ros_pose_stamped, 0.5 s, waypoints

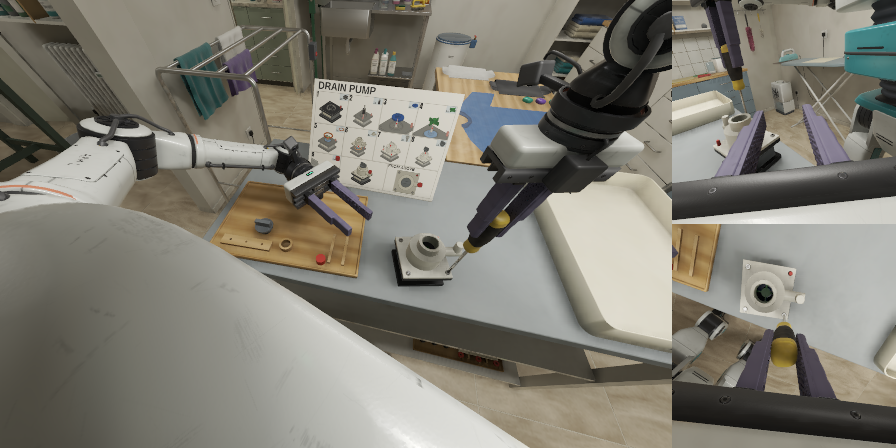R 452 -55 232, 0 0 -100, 55 -84 0, 29. L 401 156 164, -26 -96 -5, -96 26 0, 50. Base. Head 32 52. Camera 133 40 527, 52 32 -79, 53 -85 0
right_pose: {position: {x: 0.4519, y: -0.0551, z: 0.2316}, orientation: {x: 0.959, y: 0.284, z: 0.002, w: 0.001}}
right_gripper: {position: 0.0286}
left_pose: {position: {x: 0.4006, y: 0.1562, z: 0.1637}, orientation: {x: 0.440, y: -0.577, z: 0.417, w: 0.547}}
left_gripper: {position: 0.0498}
base: {forward: 0.0000, left: 0.0000, turn_left: 0.000}
head: {pan: 0.558, tilt: 0.914}

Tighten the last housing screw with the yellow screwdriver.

right_pose: {position: {x: 0.4524, y: -0.0558, z: 0.2285}, orientation: {x: 0.983, y: -0.181, z: 0.001, w: -0.001}}
right_gripper: {position: 0.0187}
